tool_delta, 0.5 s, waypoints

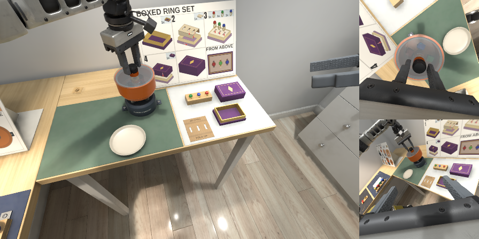R 269 192 270, -80 46 39, 54 28 79, 110. L -151 304 458, 0 100 0, -52 0 -86, 40. Base. Camera 484, 0 78 62, 100 0 0

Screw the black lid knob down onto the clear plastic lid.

R500500500 L500500500500500371500 B500500500
